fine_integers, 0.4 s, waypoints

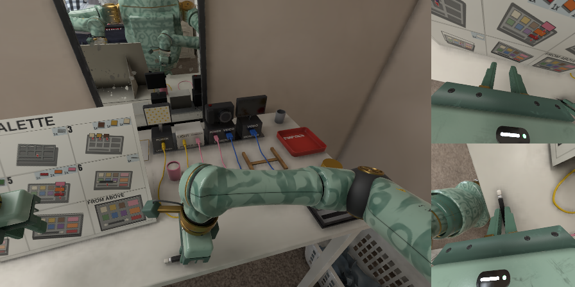R 420 -6 21, -2 27 -96, 100 -3 -3, 9. L 503 282 105, 30 3 -95, 6 -100 -1, 29. Base. Camera 211 -21 488, 76 -19 -62, -25 -97 0
41979,-564,2101,-21037,-20277,-2603,867,50284,28202,10545,-30883,-940,-4696,2864,0,0,0

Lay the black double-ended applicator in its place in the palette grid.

42076,-902,8434,-21354,-20071,-2712,0,50286,28200,10549,-30883,-939,-4696,2864,-5,-8,-2
